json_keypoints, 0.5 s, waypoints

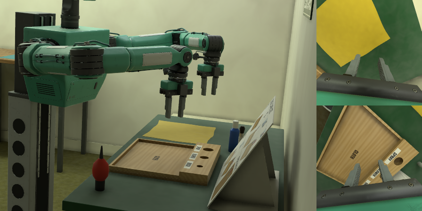R 582 -105 161, 0 -1 -100, 51 86 -1, 44. L 555 322 175, 0 0 -100, 51 86 0, 44. Base. Camera 1283 -1786 580, -41 89 -21, 90 43 7
{"right": {"points": [582.5, -103.9, 280.5, 565.6, -132.6, 160.8, 598.3, -77.5, 160.2]}, "left": {"points": [554.4, 321.8, 294.7, 571.1, 349.4, 174.7, 538.4, 294.2, 174.6]}, "base": [0.0, 0.0, 0.000]}

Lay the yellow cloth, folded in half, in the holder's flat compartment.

{"right": {"points": [524.0, 64.3, 225.2, 495.0, 48.3, 105.4, 551.8, 78.1, 104.9]}, "left": {"points": [491.1, 339.0, 227.4, 519.8, 353.3, 107.4, 463.0, 323.4, 107.4]}}
